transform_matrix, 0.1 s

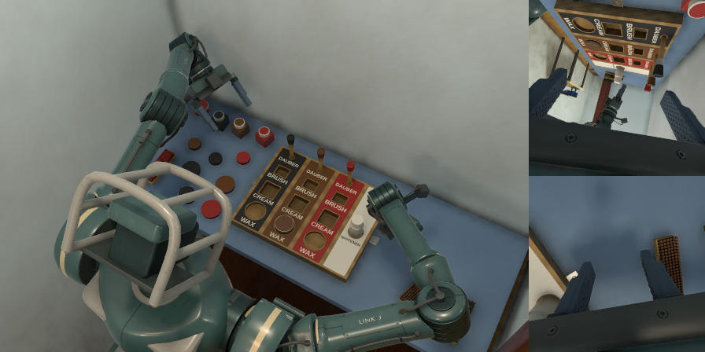R 488 -326 98, 20 -28 -94, -29 -93 21, 55. L 540 206 199, -22 -75 -63, 97 -25 -5, 110. Base. Camera -171 -427 1369, 43 33 -84, 52 -85 -7
right matrix: 0.936 -0.289 0.202 0.488 -0.228 -0.934 -0.276 -0.326 0.268 0.212 -0.940 0.098; gripper: 0.055
left matrix: 0.118 0.967 -0.225 0.540 0.617 -0.249 -0.747 0.206 -0.778 -0.050 -0.626 0.199; gripper: 0.110
base: 0.000 0.000 0.000

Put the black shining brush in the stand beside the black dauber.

right matrix: 0.972 -0.225 0.068 0.472 -0.205 -0.954 -0.221 -0.369 0.115 0.200 -0.973 0.096
left matrix: 0.119 0.967 -0.225 0.540 0.617 -0.249 -0.746 0.206 -0.778 -0.050 -0.627 0.199
